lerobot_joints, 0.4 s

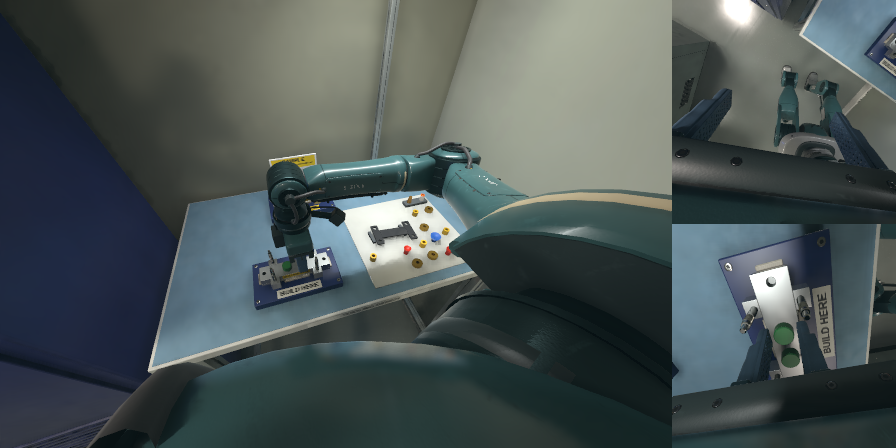R joints 70 43 -79 117 -104 94 -1, 389 -150 54, 0 0 -100, -95 30 0, 29. L joints 148 56 -109 121 -48 99 -116, 300 217 337, 0 0 -100, 0 -100 0, 110. Torso joints 453. Base. Head -34 46. Camera 96 -46 479, 58 -40 -71, -57 -82 0
{"right_j1.pos": 70.1, "right_j2.pos": 43.4, "right_j3.pos": -79.0, "right_j4.pos": 116.7, "right_j5.pos": -104.1, "right_j6.pos": 93.9, "right_j7.pos": -1.1, "right_grip.pos": 26, "left_j1.pos": 147.9, "left_j2.pos": 55.5, "left_j3.pos": -109.3, "left_j4.pos": 121.4, "left_j5.pos": -48.0, "left_j6.pos": 99.3, "left_j7.pos": -116.1, "left_grip.pos": 100, "t1.pos": 453.2, "forward.pos": 0.0, "left.pos": 0.0, "turn_left.pos": 0.0, "pan.pos": -34.4, "tilt.pos": 45.5}

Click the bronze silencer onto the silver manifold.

{"right_j1.pos": 72.0, "right_j2.pos": 43.4, "right_j3.pos": -77.5, "right_j4.pos": 117.3, "right_j5.pos": -101.6, "right_j6.pos": 95.9, "right_j7.pos": -0.6, "right_grip.pos": 21, "left_j1.pos": 147.9, "left_j2.pos": 55.5, "left_j3.pos": -109.3, "left_j4.pos": 121.4, "left_j5.pos": -48.0, "left_j6.pos": 99.3, "left_j7.pos": -116.1, "left_grip.pos": 100, "t1.pos": 453.2, "forward.pos": 0.0, "left.pos": 0.0, "turn_left.pos": 0.0, "pan.pos": -34.3, "tilt.pos": 45.5}
